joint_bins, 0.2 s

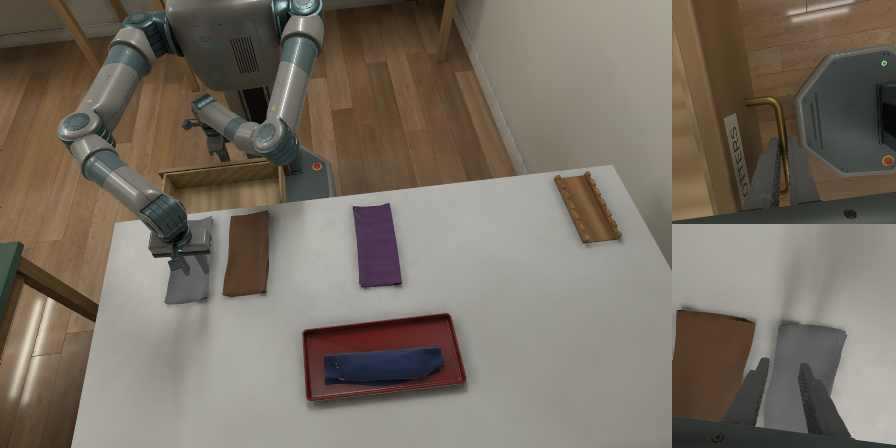R joints 95 15 -93 60 -89 94 -134, 758 -125 952, 0 -9 -100, -2 -100 9, 38. L joints 80 -12 -113 126 65 -85 53, 265 -105 757, 11 0 -99, -99 0 -11, 10. Torso joints 657. Base. Camera 1259 242 1934, -51 1 -86, 11 99 -6

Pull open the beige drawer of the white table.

128 128 128 128 128 128 128 76 127 126 128 130 127 126 132 10 128 128 128 128
